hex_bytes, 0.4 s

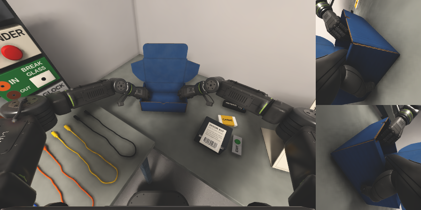R 151 507 481, 1 89 45, -100 -2 6, 7, tips 14 31 102, 19 50 104, 3 51 104, -10 55 102, -23 52 92. L -82 524 486, 3 90 43, -100 3 2, 5, tips 9 -30 103, 17 -46 104, 3 -48 104, -11 -48 102, -23 -48 92. Base. Head 0 50. Camera 544, 0 76 65, 100 0 0

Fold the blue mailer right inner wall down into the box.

80D7F683E8FF80A7FBFFF7EA75E85E80186782C80183A81A8007F1800800800800800800800800800800FF1800800800800800800800800800800800800800800800800800800800800
